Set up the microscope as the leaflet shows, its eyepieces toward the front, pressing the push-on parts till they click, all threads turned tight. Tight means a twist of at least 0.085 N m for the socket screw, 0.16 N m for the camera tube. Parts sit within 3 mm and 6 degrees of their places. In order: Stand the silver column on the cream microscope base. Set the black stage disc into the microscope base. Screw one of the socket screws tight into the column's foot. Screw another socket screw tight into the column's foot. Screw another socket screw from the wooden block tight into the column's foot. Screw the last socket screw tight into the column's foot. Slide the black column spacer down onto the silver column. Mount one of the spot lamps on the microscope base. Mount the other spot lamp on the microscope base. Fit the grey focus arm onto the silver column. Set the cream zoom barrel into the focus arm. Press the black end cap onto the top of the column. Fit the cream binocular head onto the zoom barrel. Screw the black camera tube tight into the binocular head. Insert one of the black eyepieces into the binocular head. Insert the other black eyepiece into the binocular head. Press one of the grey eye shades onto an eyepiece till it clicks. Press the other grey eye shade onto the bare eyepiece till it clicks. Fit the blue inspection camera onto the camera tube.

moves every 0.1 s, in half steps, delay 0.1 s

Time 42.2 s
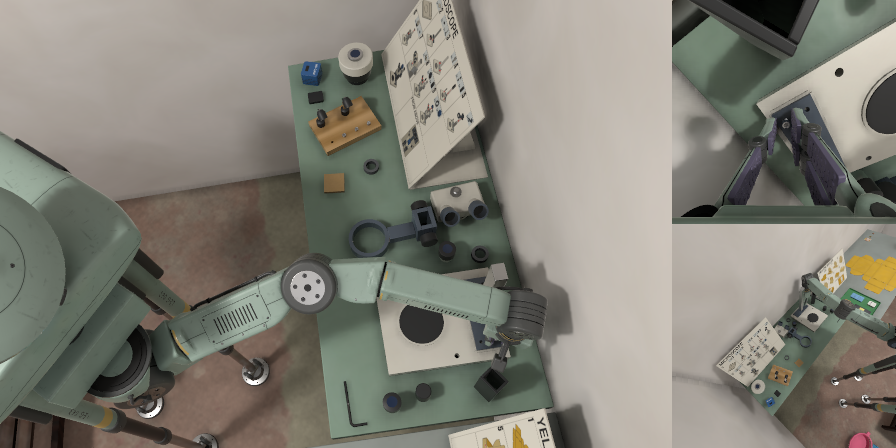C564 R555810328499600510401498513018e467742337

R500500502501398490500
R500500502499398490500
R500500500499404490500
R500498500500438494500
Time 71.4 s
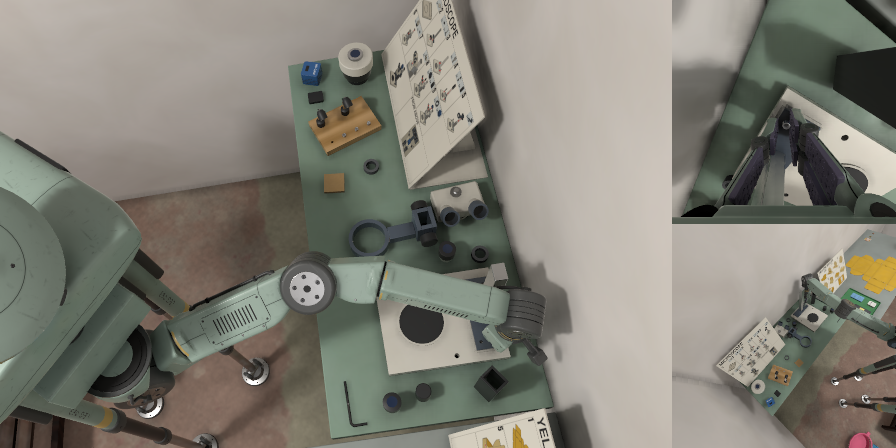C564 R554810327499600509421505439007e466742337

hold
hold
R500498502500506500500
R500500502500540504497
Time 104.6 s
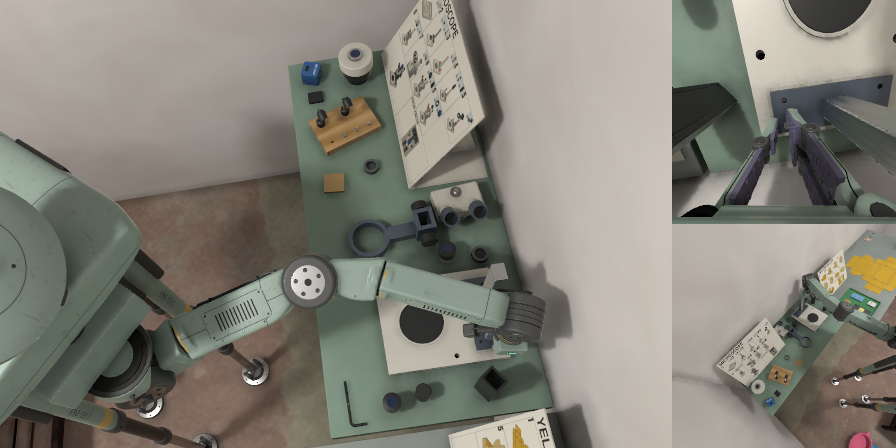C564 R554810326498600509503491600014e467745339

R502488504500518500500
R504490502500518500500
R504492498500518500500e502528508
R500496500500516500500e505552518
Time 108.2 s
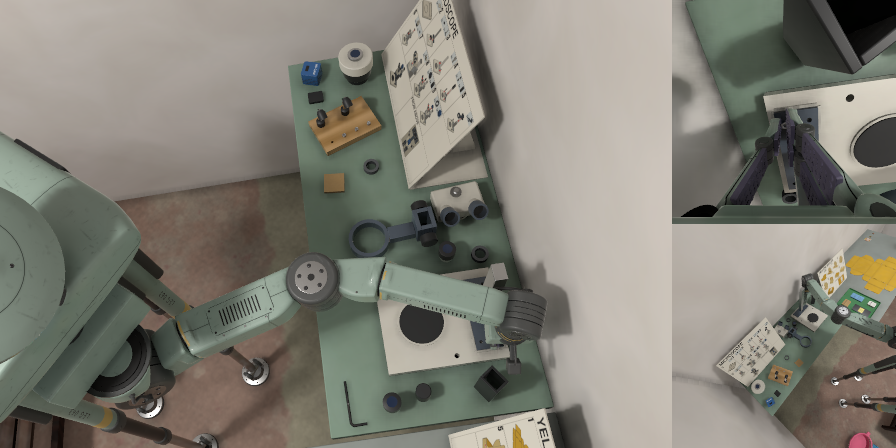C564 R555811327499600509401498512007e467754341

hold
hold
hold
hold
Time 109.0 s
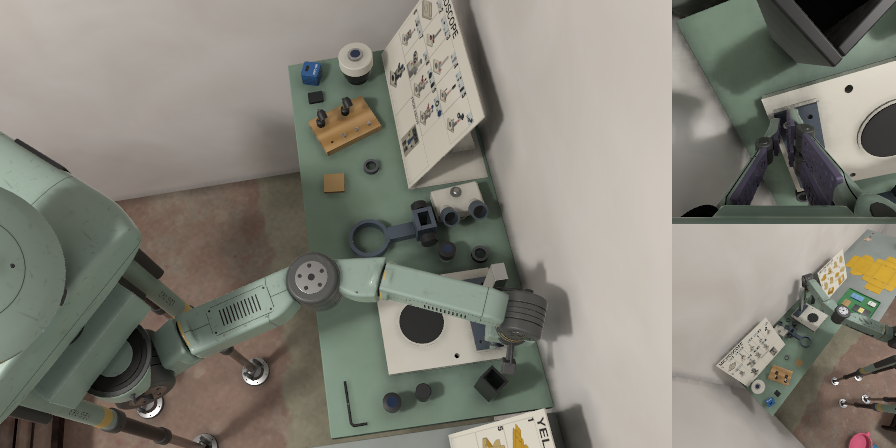C564 R555810327499600509401498516013e467754341

hold
hold
hold
hold
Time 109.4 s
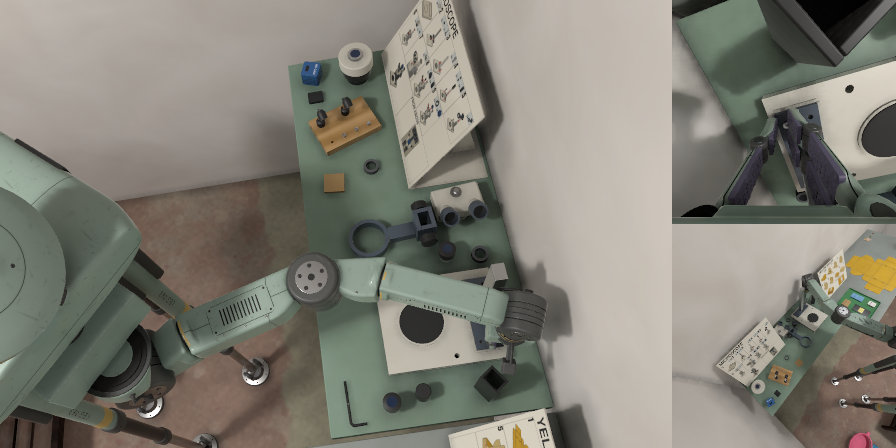C564 R555811327499600509401498516016e467754341

R498500502500510502497
R500498500500518502500
R500498500500522502500
R500496500500524502500
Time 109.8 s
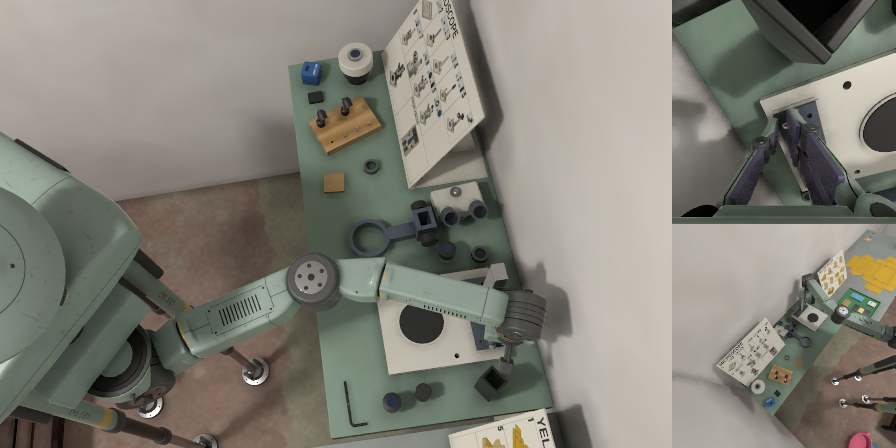C564 R555810327499600509404497528014e467754341

R500496502500524504500
R500494502500522504500
R498494502500522502500
R498492502500522502500
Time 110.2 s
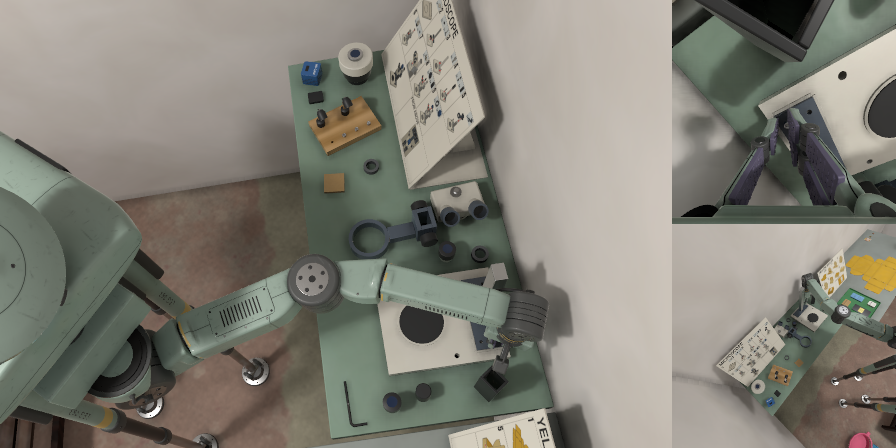C564 R555810327499600509409495542014e467754340

R498492502500522502500
R498490502500522502500
R498490504500524502500
R498488504500522502500
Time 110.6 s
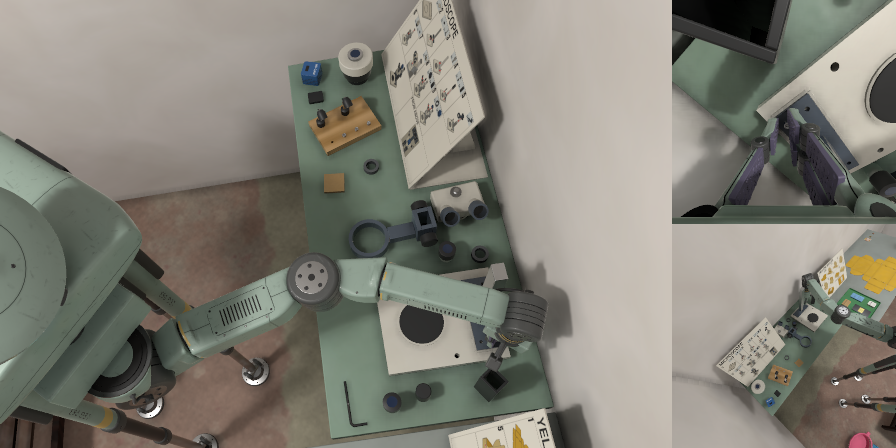C564 R555810326499600509417494556014e467753341

R500488504502514502500
hold
hold
hold
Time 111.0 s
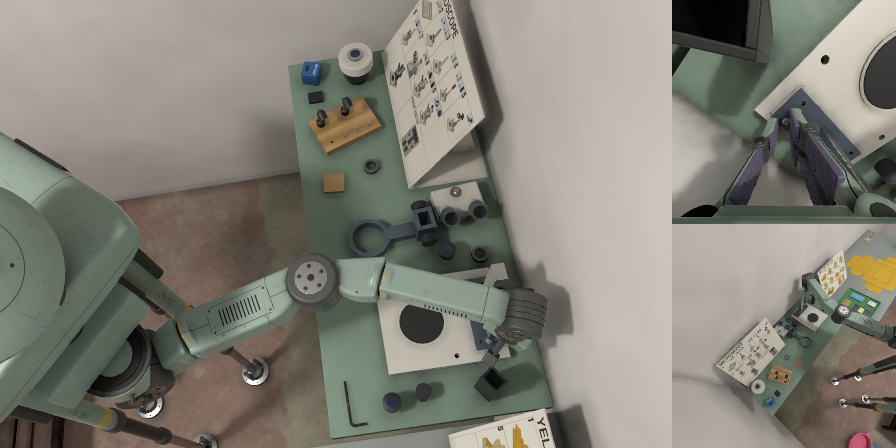C564 R555809327499600510421493561015e467753340

hold
hold
R500490498
R500474498
R500450496500494500500
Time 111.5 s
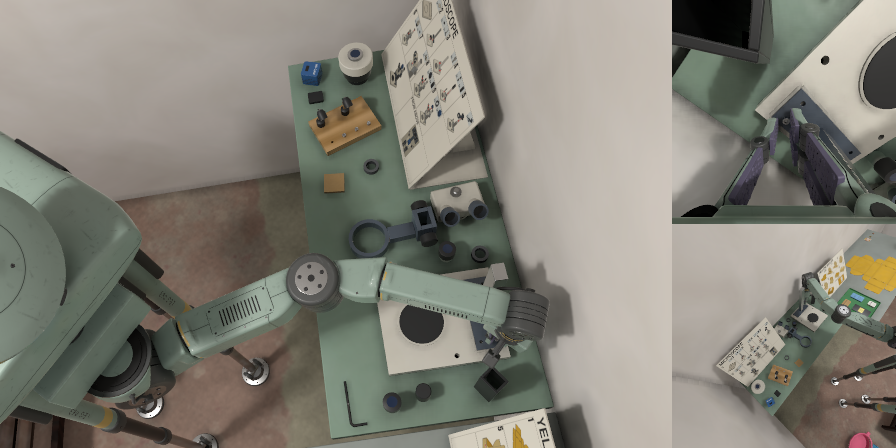C564 R555807327499600510421493561015e468752340

R500430496498488500500
R500410496498478500500
R498398498500470500500
R494388498500464500500
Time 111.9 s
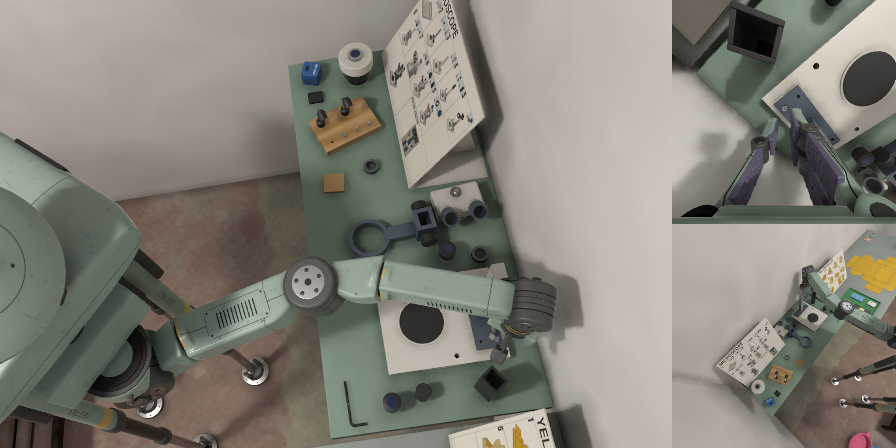C564 R555789326498600509413494549015e468744334

R488390499498462500500
R472396500498460498500
R454410503500462498500
R433432512500464500500
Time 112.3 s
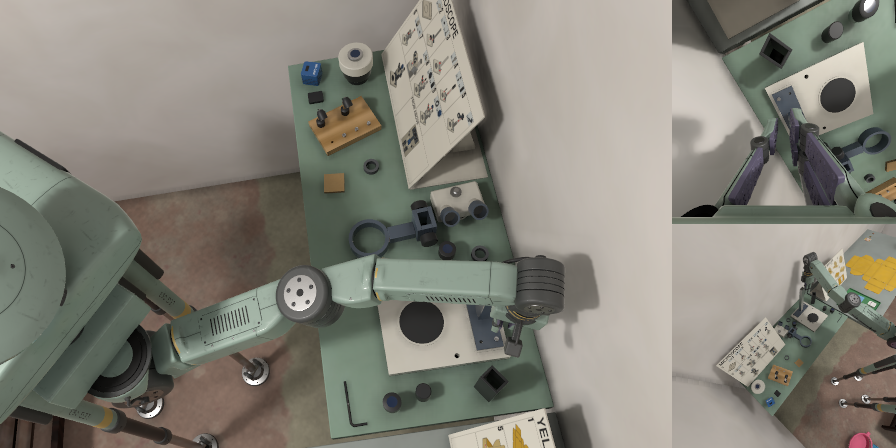C564 R548766326497600507402496520015e466733332

R417456519498464500500
R401474529498462500500
R396484542498462500500
R399492554498464500500
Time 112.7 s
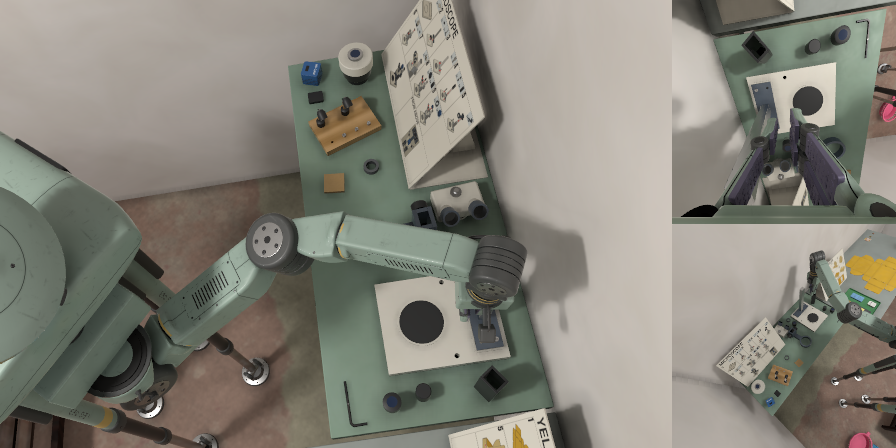C564 R531761332497600505400497497015e451728355

R405498565498462502500
R416500579496462502500
R427500588496462500500
R445502595498462500500
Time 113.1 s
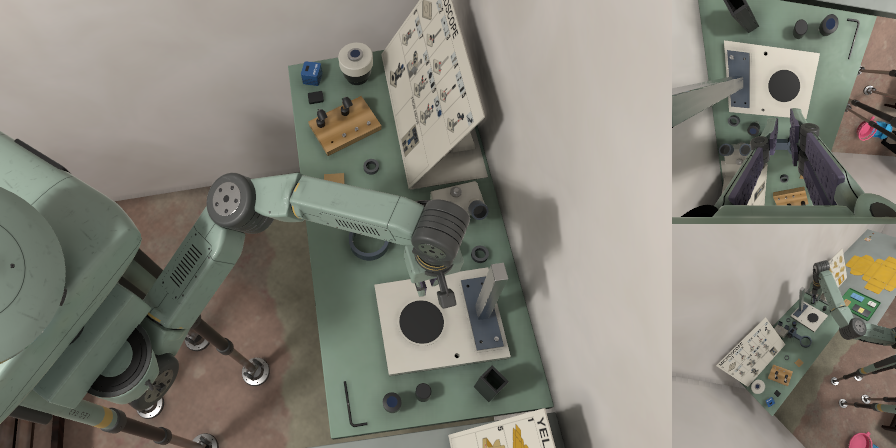C564 R512760349497600503405498468015e434726372

R460504606498460500500
R484506607498462500500
R502508612500462500500
R526514605500462500500
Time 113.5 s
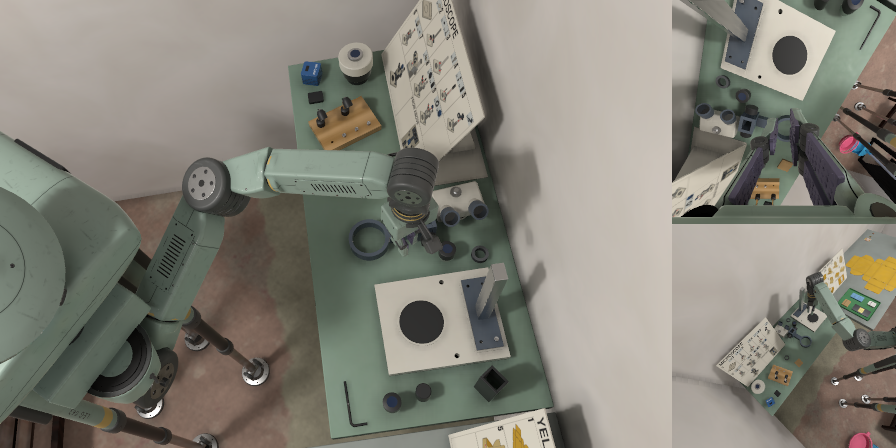C564 R509761368496600501416497446015e426727378

R543524596500462500500
R550546575502462498500
R547570553502462498500
R534592530502462498500
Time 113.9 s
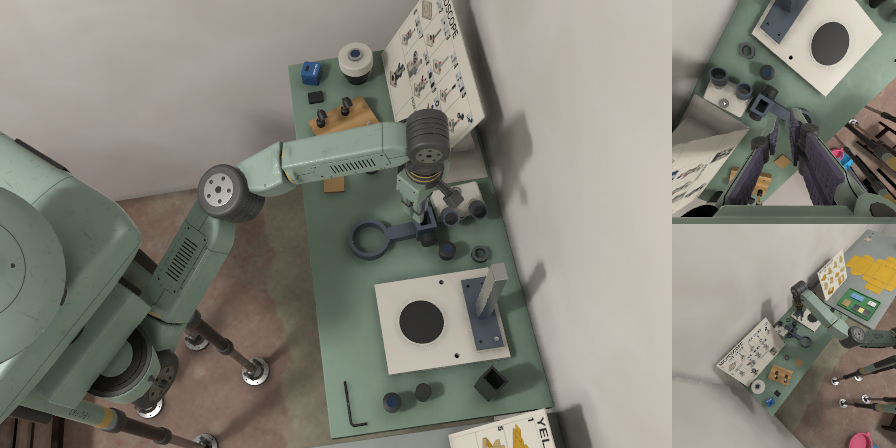C564 R518769385497600499434497425015e434733375

R519606513502462498500
R508594504502468498500
R502574500502476498500
R502540498502488498500
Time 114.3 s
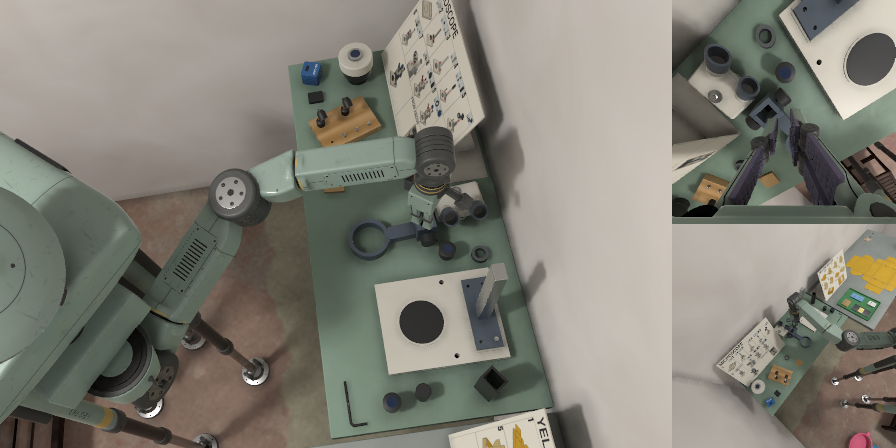C564 R520789386498600500454498411015e433741379

R500516500
hold
hold
B500500503
B501500513
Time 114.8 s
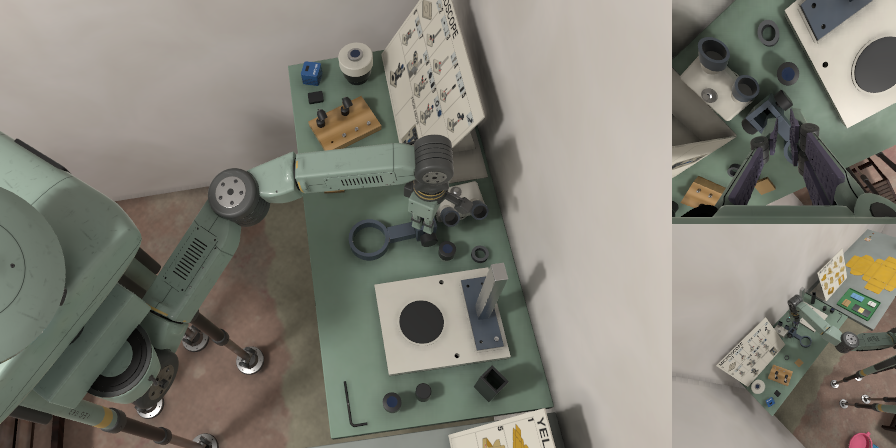C564 R520790387498600500454499411015e432742380

B501500528
B501500545
B501500557
B502499566
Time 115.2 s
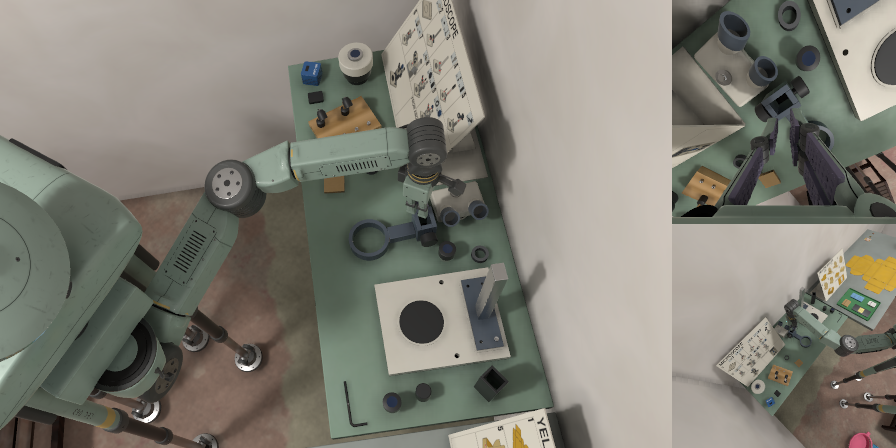C564 R515790403498600500463499407015e427742390

B502499568
B502499567
B502500559
B501500545
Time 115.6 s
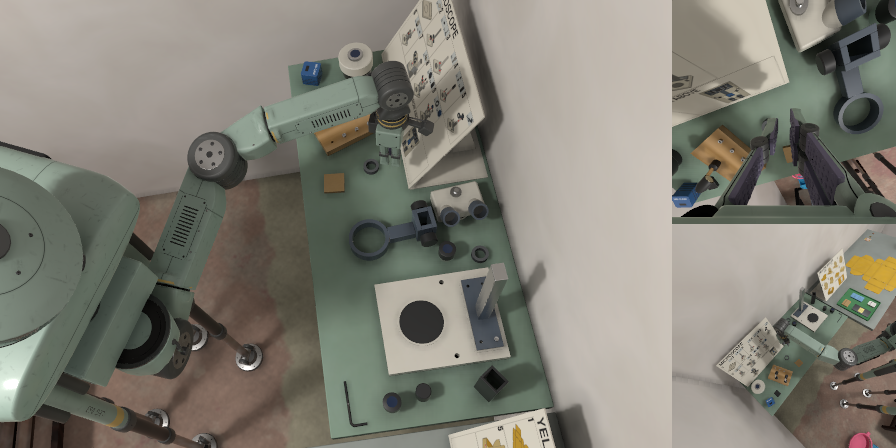C564 R500790435498600499481499402015e416742405

B501500530
hold
hold
hold
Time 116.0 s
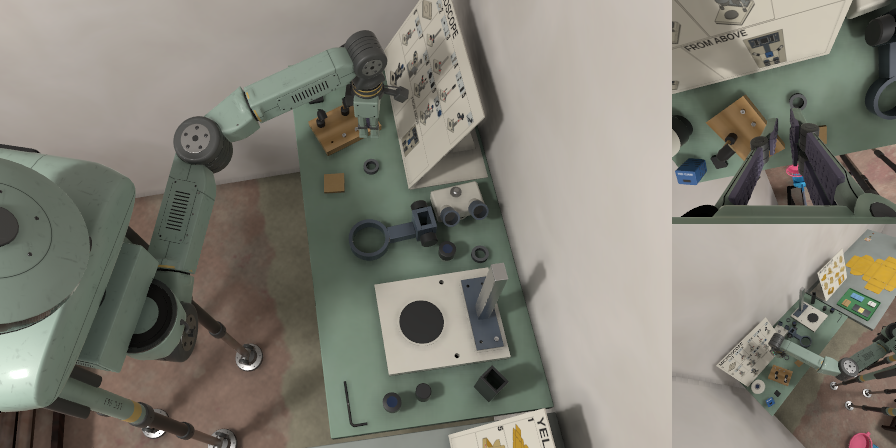C564 R493790447498600499488499401015e413742409

hold
hold
R497480503500494500519
R492458506500486500500
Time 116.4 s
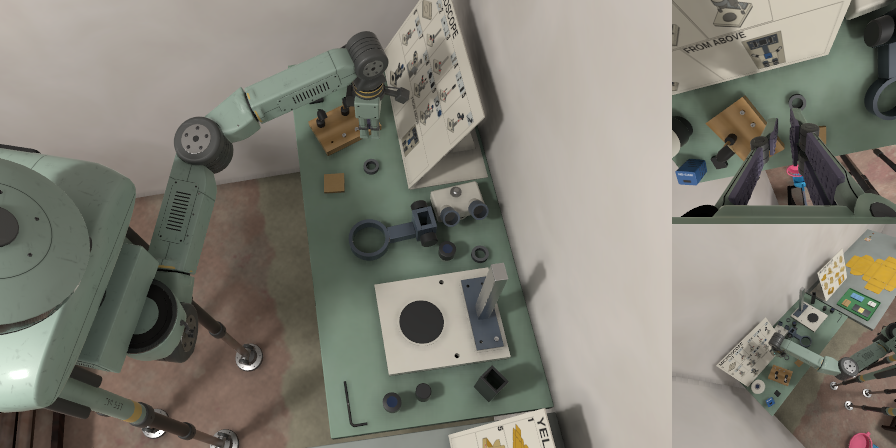C564 R493790446498600499488499401015e413741409

R476440518501476498500
R460442534501470498500
R444472545500468500500
R438512550500468500500
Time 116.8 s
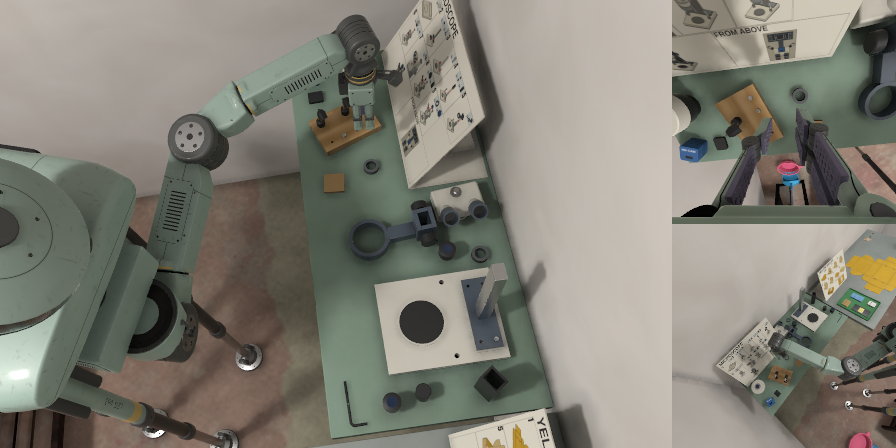C564 R487779451499600499506499400034e410736408

R447554544500468500500
R458578535503468499500
R472594523502468501500
R481598515502468501500
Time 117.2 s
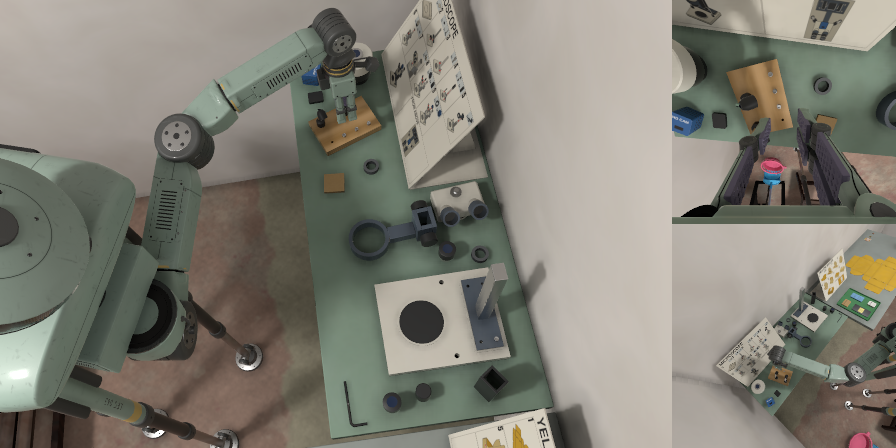C564 R476793460500600500532500405034e401743411

R494580506501474498500
R497558503501480498500
R497530501
hold
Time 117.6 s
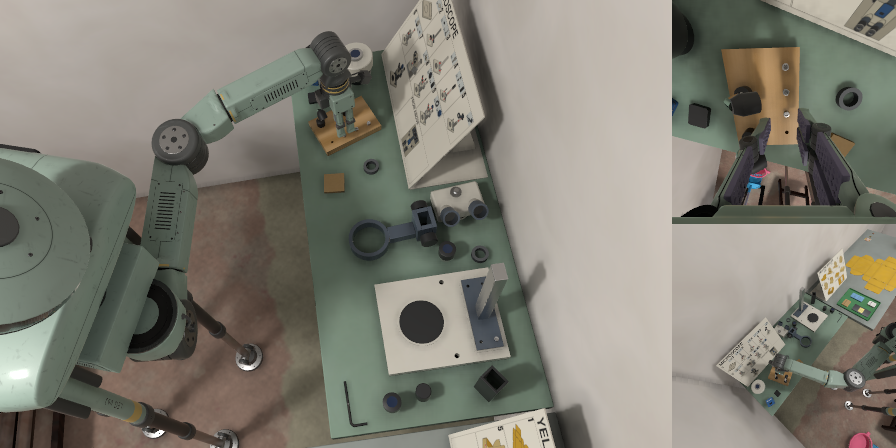C564 R475805461500600500545500411034e398749413

R500500500500500500500
hold
hold
R501510498
R501520496
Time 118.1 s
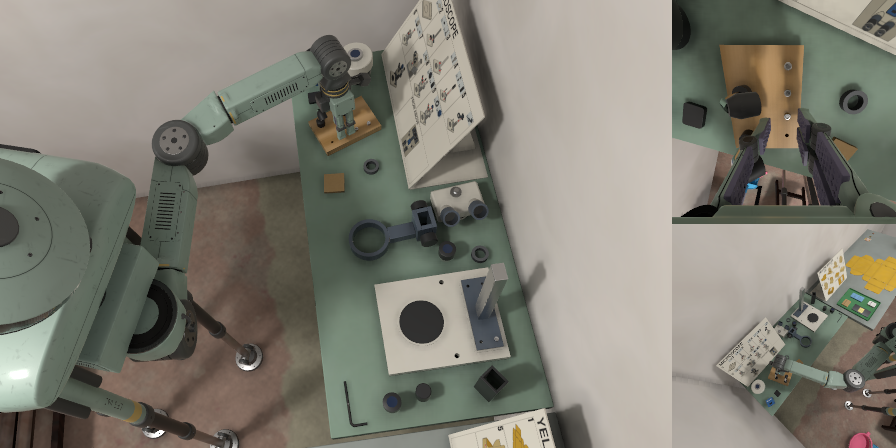C564 R475807461500600500545500411034e398749413

R501530496
R503530499
R500526500
R500516500
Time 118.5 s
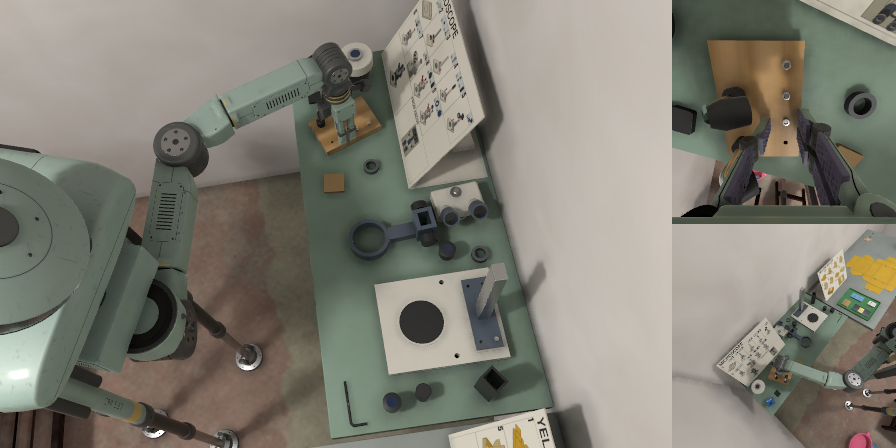C564 R475812460500600500545500411034e398752413

R500508500
hold
R500502500500500500473
hold
hold
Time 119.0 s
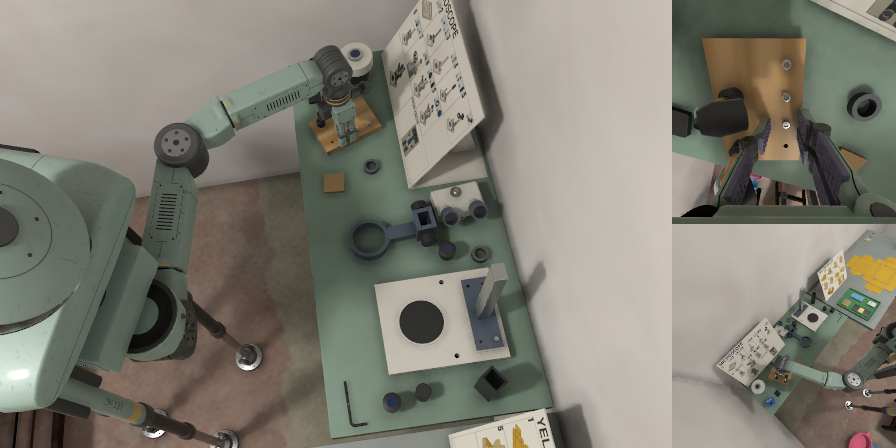C564 R475813461500600500545500411033e398752413

hold
hold
hold
hold
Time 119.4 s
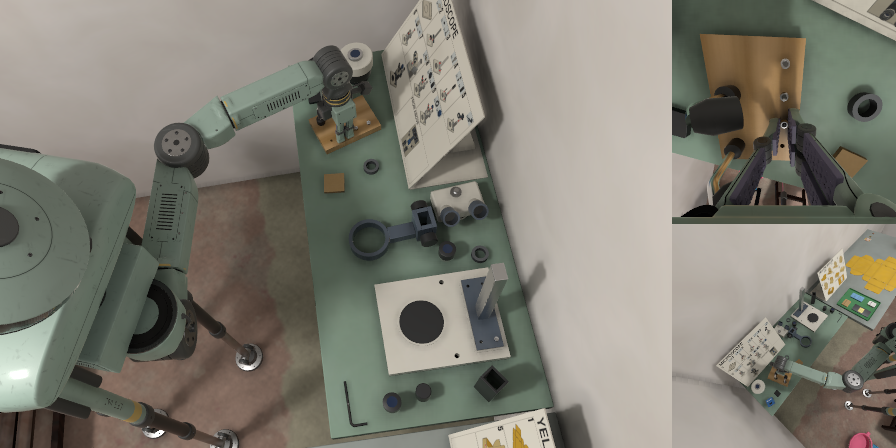C564 R475813461500600500545500411008e398752413

hold
R500500500500500500497
hold
hold
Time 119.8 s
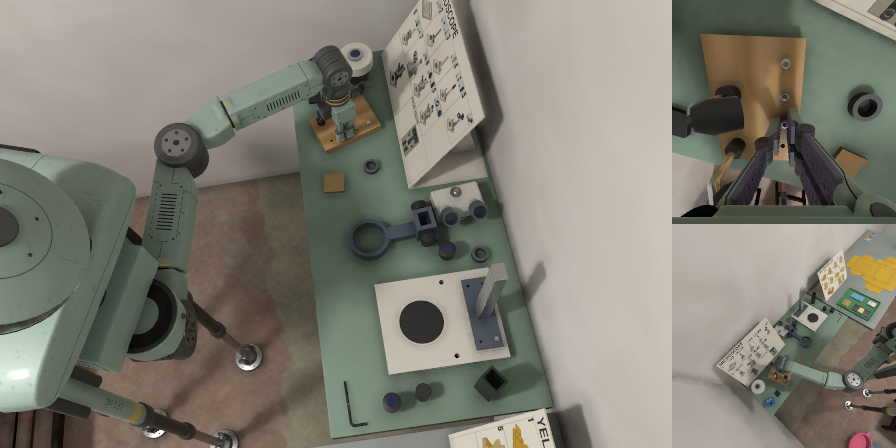C564 R475813461500600500545500411008e398752413

hold
hold
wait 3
R500488500
R501474498
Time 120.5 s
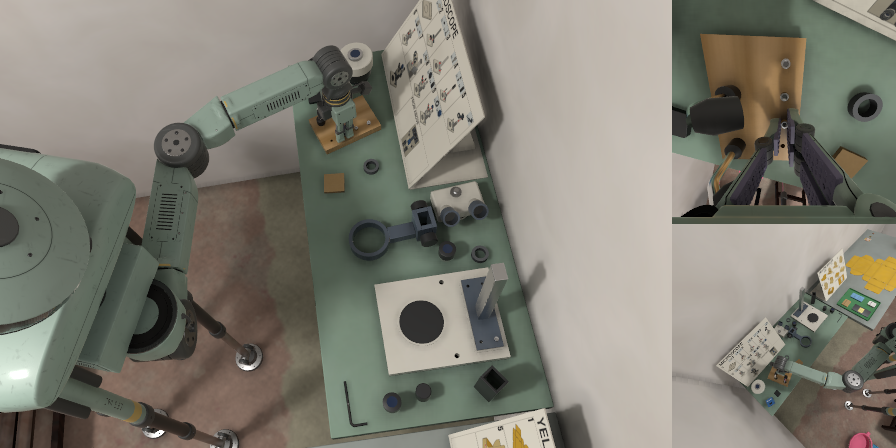C564 R475813461500600500545500411007e398752413

R499454496
R497442491
R495428475
R493422454
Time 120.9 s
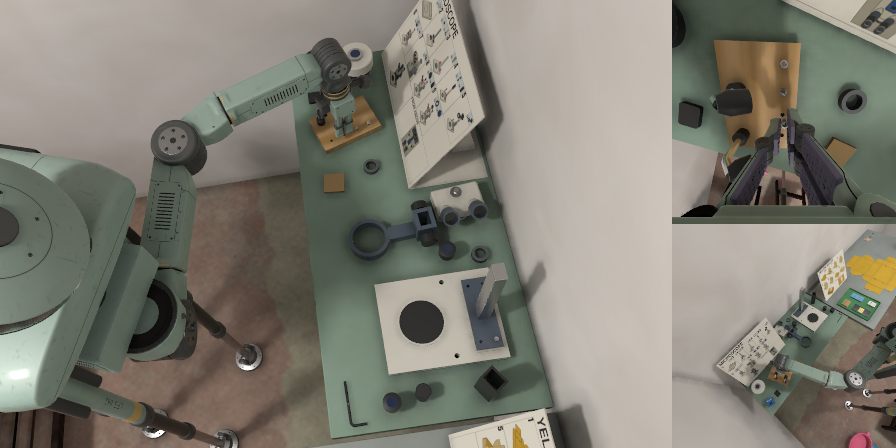C564 R475802458500600500545500411007e397746412

R497428428
R505444409499498502500
R515456398
R522462394
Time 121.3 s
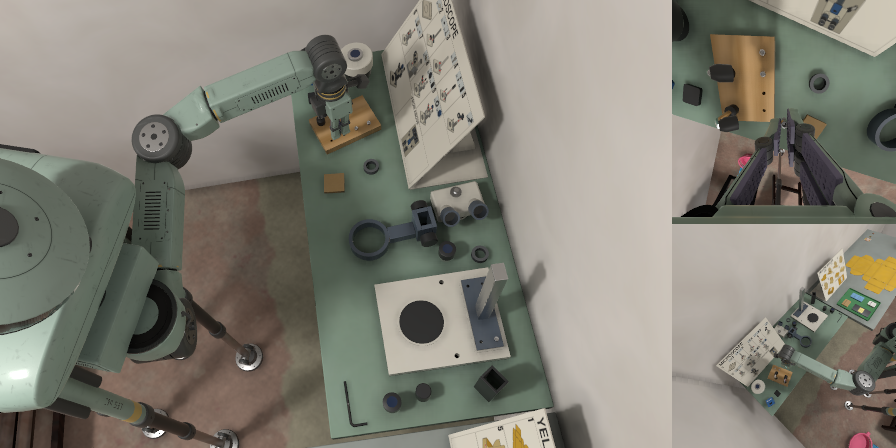C564 R475789441500600501546501411007e391738410

R527468391500500500500
R533470393
R538474392500500500500
R539474395
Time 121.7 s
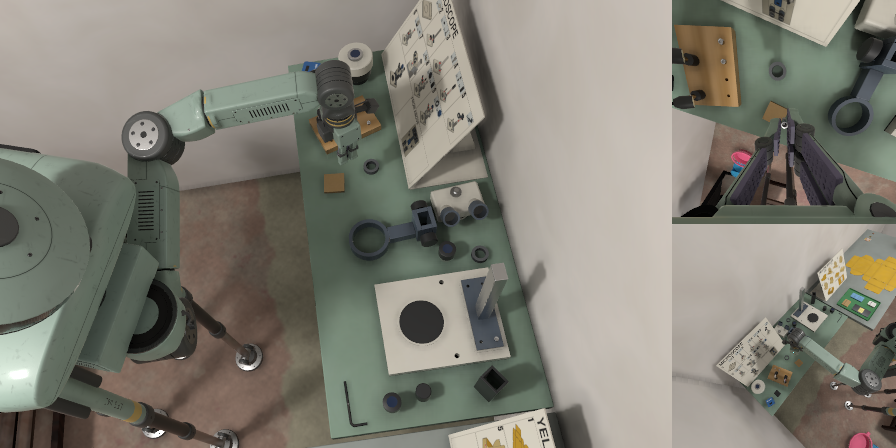C564 R482782419500600502546502411007e392731408

R541476395e538484493
R544478399500498500500e550506501
R547478397e559508499
R548480400
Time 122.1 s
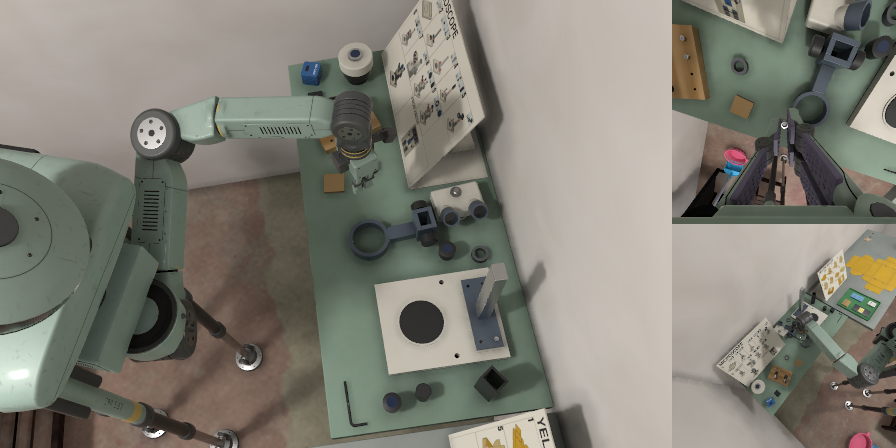C564 R489778400500600503547502412007e402730407

R549480402
R552480399500500500500e575494481
R554484401e581510483
R555486404e583504476
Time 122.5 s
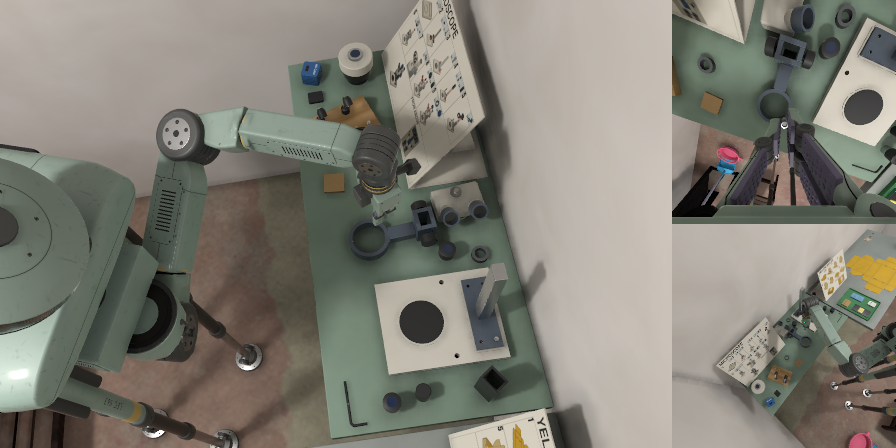C564 R501774377499600503547503412007e417729404

R557486405500498500500e580490466
R560486401
R561490406
R562494408
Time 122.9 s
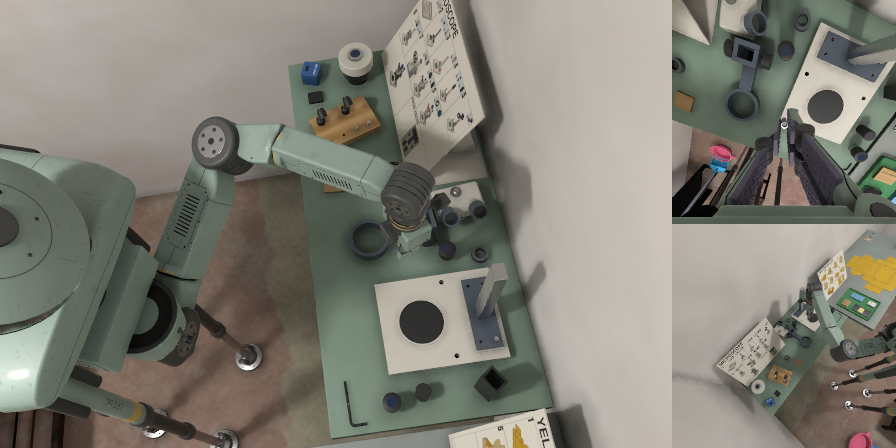C564 R512771360499600503548503412007e435726395

R566498408501500498500
R570504409
R572514416
R572524424501500498500
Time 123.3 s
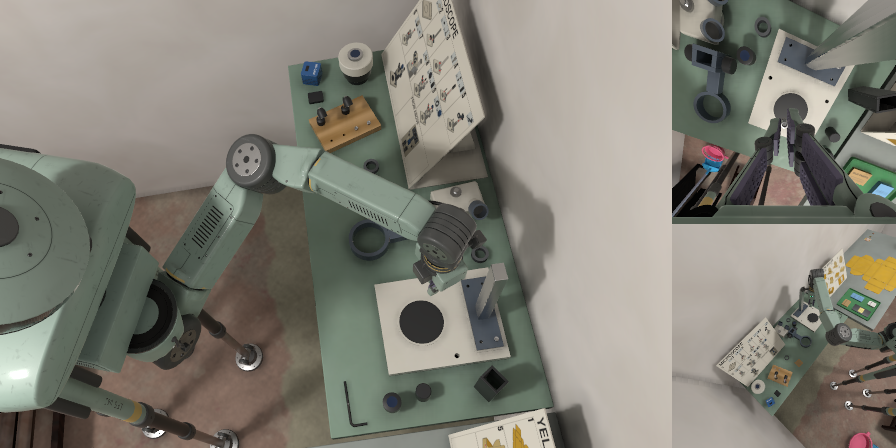C564 R526771341499600504548504412007e451726382

R573544433
R570562444503498499500
R555584465
R541596481
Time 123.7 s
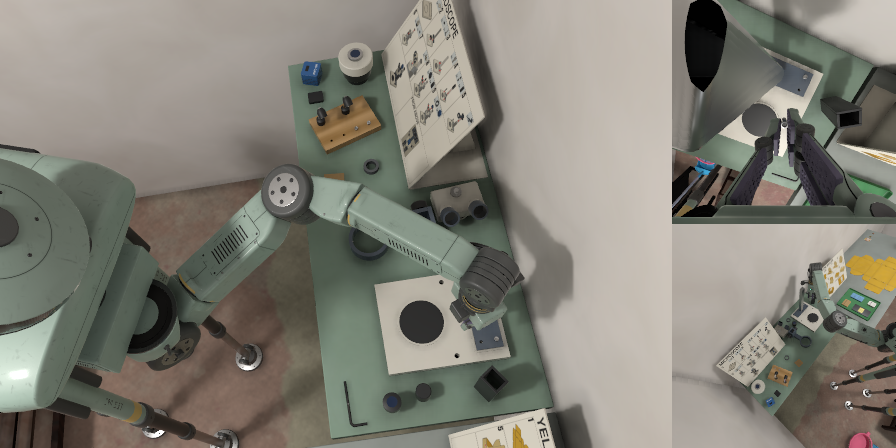C564 R541783327499600505549505413007e465732370

R527606494
R515600500
R505578504
R503550505
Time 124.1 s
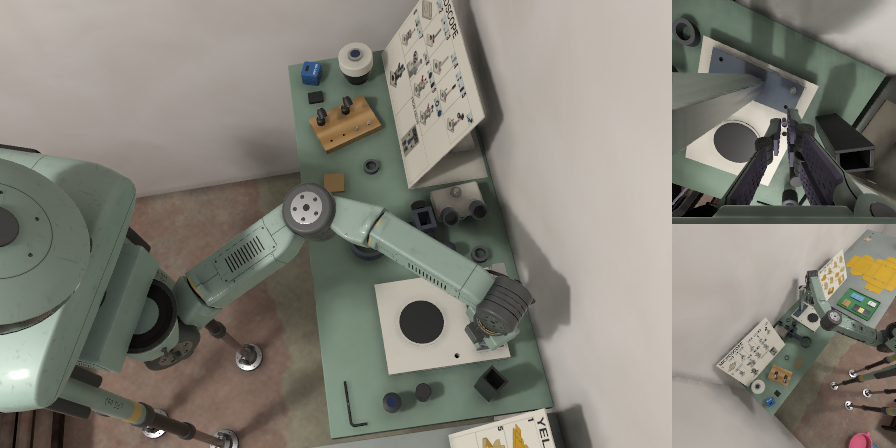C564 R545803326499600505549505413007e468742370

R501524503
hold
hold
hold
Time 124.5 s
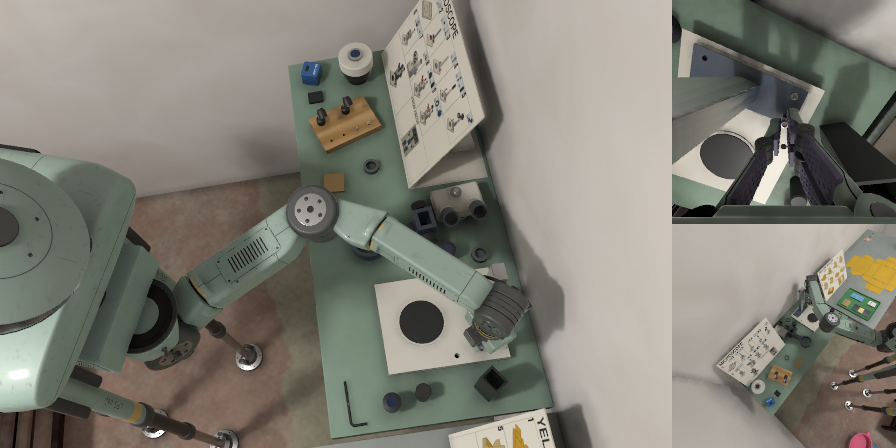C564 R545806326499600505549505413007e468743370

hold
R502502501499500497500
R502504501497500495500
R502508501497500495500
R502508501497500497500
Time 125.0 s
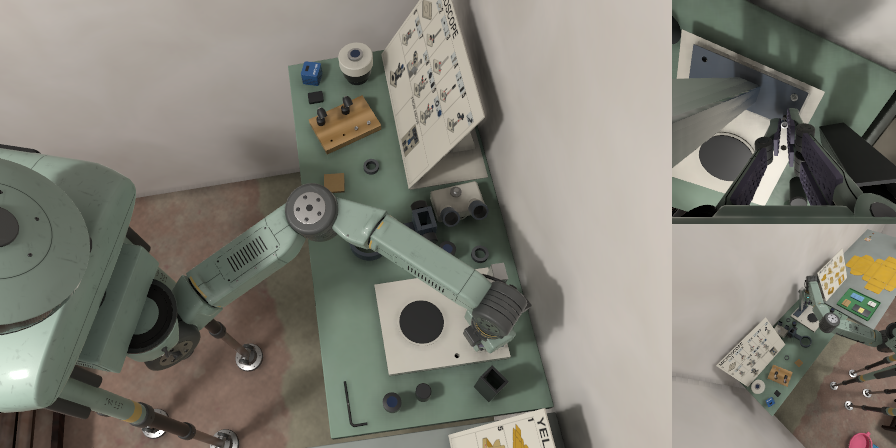C564 R545807326502600504549503413007e467744372

R502508501
R500506500
hold
hold
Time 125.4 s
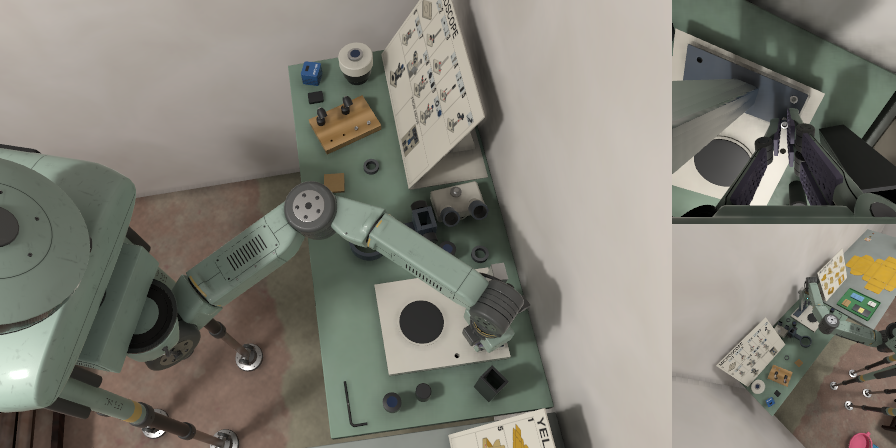C564 R546808326503600503549501413007e467745372

hold
R500504500
R500506500
R500508500
R500506500
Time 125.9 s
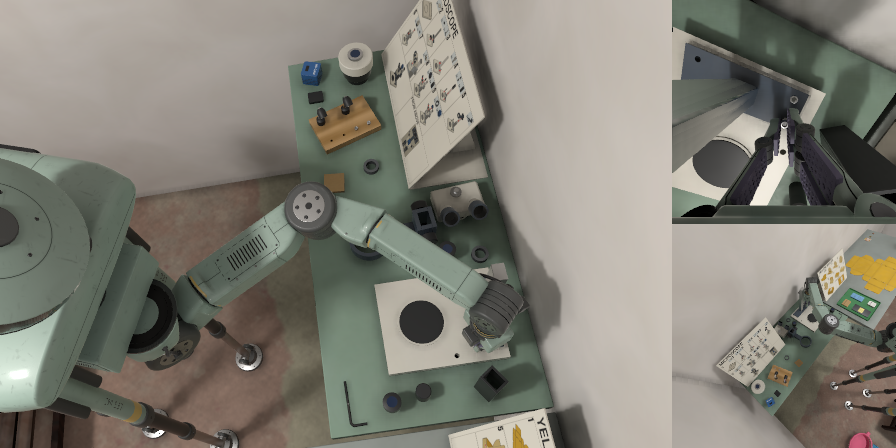C564 R546809326503600503549501413007e467745372

R500504500
R500502500
hold
hold
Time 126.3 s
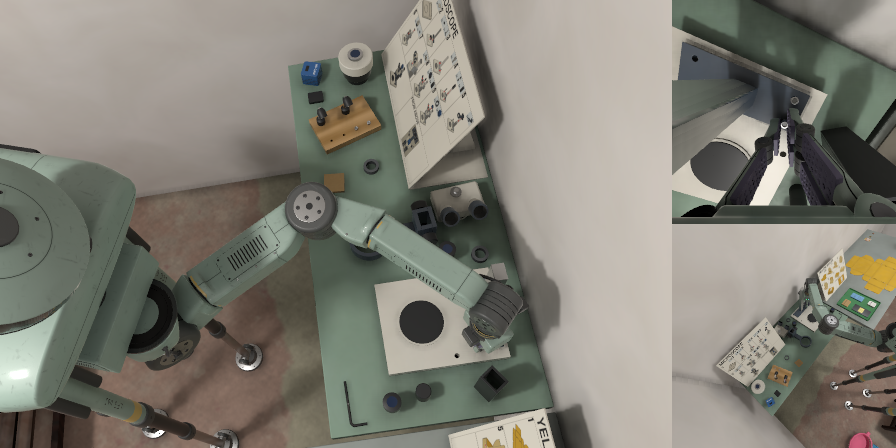C564 R546810326502600503549501413007e467745372

hold
hold
hold
R501498498
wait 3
R500500500
hold
R500502500
hold
hold
R500502500502516501500
R500500500505530504500
R500500500506536506500
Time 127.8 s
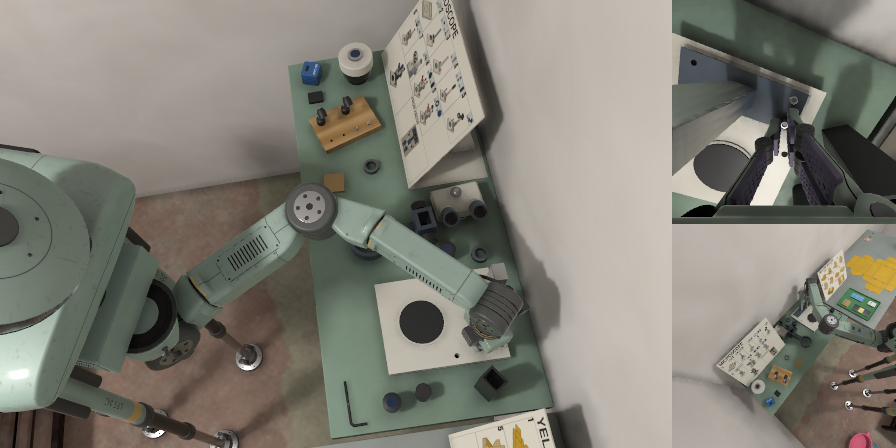C564 R546810327501600505537504407007e468745372

R500500500506538506500
R500500500506538506500
R498500499506542506500
R498500499504568508500
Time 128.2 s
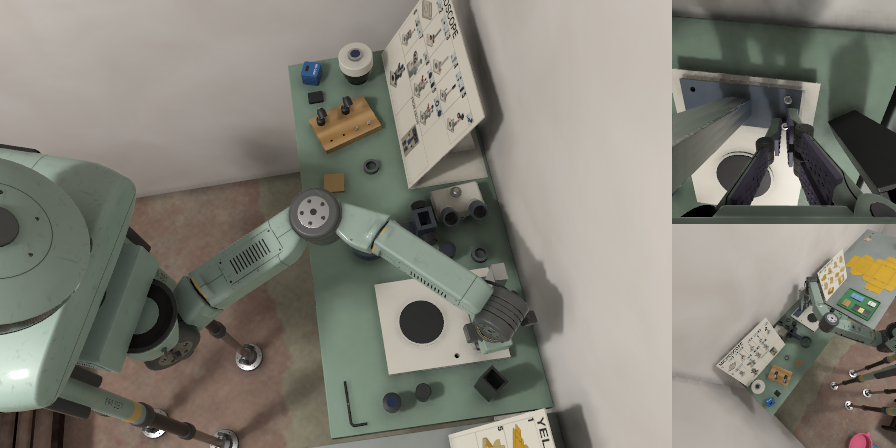C564 R546810327500600509513509401005e470745369

R498500499501596511500
R498500499498610512500
R498500499498614512500
R498500499498614512500
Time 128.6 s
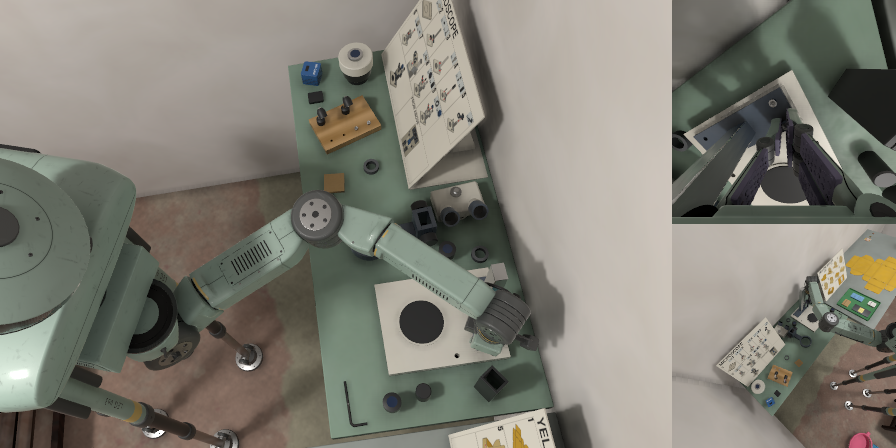C564 R547810327500600509443507418005e470747369

R498500499500614513500
R499500497500616513500
R499500497498614512500
R499500497498612512500
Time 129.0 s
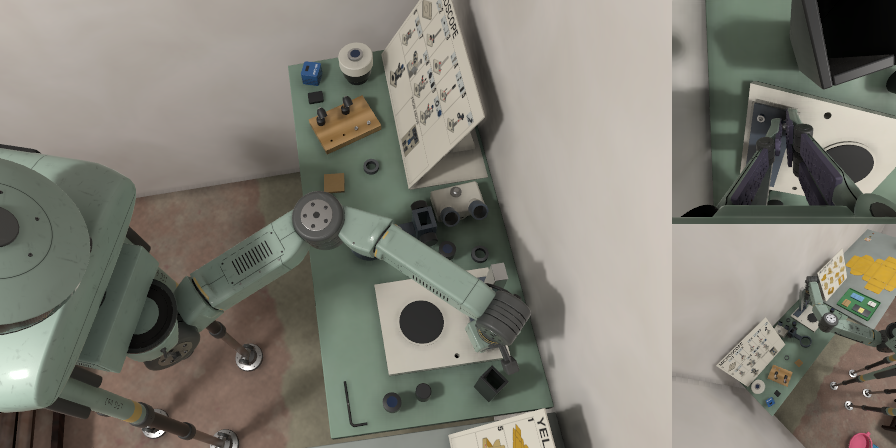C564 R547810326500600509401501484005e470748369

R499500497500614513500
R499500497500616513500
R499500497498614512500
R499500497498612512500
